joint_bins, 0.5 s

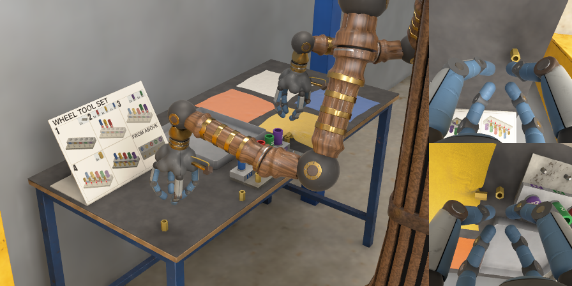R joints 70 37 -108 116 31 -95 -11, 528 -162 135, 12 3 -99, 49 87 8, 30, tips 0 -25 179, 25 0 179, 0 25 178, -25 0 179. L joints -73 -26 85 107 27 -94 -44, 515 501 113, 15 2 -99, -77 63 -11, 32, tips 0 26 179, 25 0 179, 0 -26 179, -25 0 179. Torso joints 602. Base. Camera -614 1698 1166, 55 -69 -47, -78 -63 0

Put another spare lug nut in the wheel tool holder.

131 126 127 129 124 130 133 40 128 128 128 128 128 128 128 128 128 128 128 128 117 122 141 109 135 140 120 42 128 128 128 128 128 128 128 128 128 128 128 128 128 128 128 128
